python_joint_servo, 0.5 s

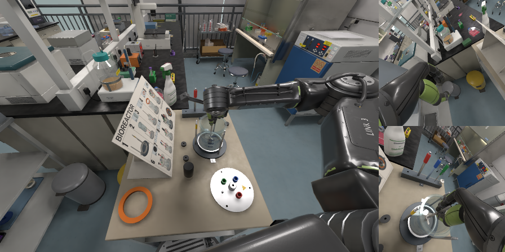R joints 99 47 -103 119 54 -94 108, 484 -225 170, 4 -3 -100, 81 -58 5, 0, tips 15 38 124, 24 52 125, 6 52 124, -10 41 60, -21 41 54. L joints 94 69 -42 102 82 -109 27, 424 386 425, 0 1 -100, -100 0 0, 32, tips 15 -23 124, 21 -71 125, 4 -70 125, -12 -71 121, -27 -72 109. Torso joints 463. Base. Head -15 46. Camera 100 -20 583, 67 -18 -72, -26 -97 0
right.servo_j([1.722, 0.822, -1.790, 2.077, 0.945, -1.649, 1.889])
right.gripper.move(0.000)
right.move_thumb(0.015, 0.038, 0.124)
right.move_index(0.024, 0.052, 0.125)
right.move_middle(0.006, 0.052, 0.124)
right.move_ring(-0.010, 0.041, 0.060)
right.move_little(-0.021, 0.041, 0.054)
left.servo_j([1.646, 1.199, -0.741, 1.786, 1.423, -1.895, 0.468])
left.gripper.move(0.032)
left.move_thumb(0.015, -0.023, 0.124)
left.move_index(0.021, -0.071, 0.125)
left.move_middle(0.004, -0.070, 0.125)
left.move_ring(-0.012, -0.071, 0.121)
left.move_little(-0.027, -0.072, 0.109)
torso.move(0.463)
base.move(0.000, 0.000, 0.000)
head.move(-0.260, 0.803)

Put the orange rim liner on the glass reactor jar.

right.servo_j([1.720, 0.820, -1.790, 2.078, 0.945, -1.649, 1.892])
right.gripper.move(0.021)
right.move_thumb(0.015, 0.029, 0.125)
right.move_index(0.024, 0.065, 0.126)
right.move_middle(0.006, 0.064, 0.125)
right.move_ring(-0.010, 0.039, 0.065)
right.move_little(-0.021, 0.039, 0.059)
left.move_thumb(0.016, -0.024, 0.124)
left.move_little(-0.027, -0.073, 0.109)
head.move(-0.257, 0.803)
